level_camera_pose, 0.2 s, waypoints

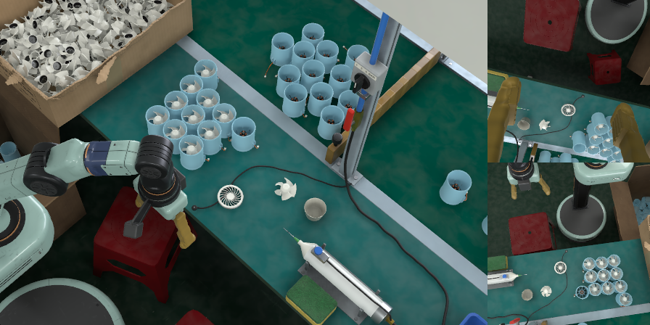R -115 1214 560, 0 100 0, -72 0 69, 100. Camera 1541, 2 87 49, 100 -2 0
R471803390500600500428500569100

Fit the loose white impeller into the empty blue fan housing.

R471809390
